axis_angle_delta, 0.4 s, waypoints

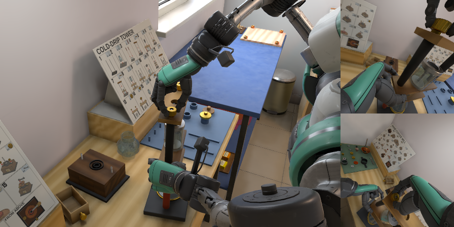R 419 112 1157, 0 0 -100, 84 54 0, 14, tips 10 32 123, 24 61 126, 6 60 124, -9 40 58, -21 40 52. L 420 118 982, 21 -82 -53, -97 -24 0, 35, tips 16 -11 125, 16 -77 125, 6 -45 62, -10 -43 56, -22 -42 51. Base. Camera 186 704 1565, 31 -78 -55, -92 -40 4

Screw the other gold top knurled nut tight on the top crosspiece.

right position: 0.1 0.0 0.1; rotation: -0.04 0.02 -1.00 8.8; gripper: 0.1; thumb: 1.2 2.5 -1.0; index: -0.3 -1.5 -0.6; middle: 0.0 -1.1 -0.5; ring: -0.1 0.1 -0.1; little: 0.0 0.0 0.0
left position: 0.0 -0.1 0.0; rotation: -0.06 -1.00 0.06 0.2; gripper: 2.0; thumb: 0.4 -3.3 -0.7; index: 0.2 3.3 -1.0; middle: 0.0 0.0 0.0; ring: 0.0 0.1 0.0; little: 0.0 0.0 0.0
base: 0.0 0.0 0.0
